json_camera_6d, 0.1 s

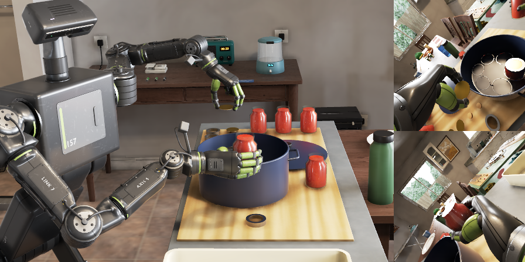R 143 57 1675, 70 -19 69, 71 19 -67, 50, tips 15 13 124, 20 78 125, 4 78 125, -13 80 121, -27 85 110. L 98 -84 2013, 6 94 33, -92 -7 37, 47, tips 16 -15 125, 23 -78 126, 6 -77 126, -10 -40 64, -21 -39 58. Base. Camera 1634, -5 -94 -33
{"right": {"position": [0.143, 0.057, 1.675], "rotation": [0.006, -0.963, -0.269, 0.714, 0.192, -0.673], "gripper": 0.050, "thumb": [0.015, 0.013, 0.124], "index": [0.020, 0.078, 0.125], "middle": [0.004, 0.078, 0.125], "ring": [-0.013, 0.080, 0.121], "little": [-0.027, 0.085, 0.110]}, "left": {"position": [0.098, -0.084, 2.013], "rotation": [-0.377, 0.323, -0.868, -0.924, -0.070, 0.375], "gripper": 0.047, "thumb": [0.016, -0.015, 0.125], "index": [0.023, -0.078, 0.126], "middle": [0.006, -0.077, 0.126], "ring": [-0.010, -0.040, 0.064], "little": [-0.021, -0.039, 0.058]}, "base": [0.000, 0.000, 0.000]}

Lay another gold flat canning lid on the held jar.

{"right": {"position": [0.143, 0.056, 1.674], "rotation": [0.008, -0.963, -0.268, 0.714, 0.193, -0.673], "gripper": 0.035, "thumb": [0.018, 0.046, 0.117], "index": [0.021, 0.059, 0.122], "middle": [0.003, 0.067, 0.123], "ring": [-0.012, 0.075, 0.121], "little": [-0.028, 0.086, 0.110]}, "left": {"position": [0.101, -0.098, 1.958], "rotation": [-0.502, 0.302, -0.811, -0.863, -0.109, 0.493], "gripper": 0.045, "thumb": [0.015, -0.017, 0.125], "index": [0.023, -0.078, 0.125], "middle": [0.006, -0.076, 0.126], "ring": [-0.010, -0.040, 0.065], "little": [-0.021, -0.039, 0.059]}, "base": [0.000, 0.000, 0.000]}
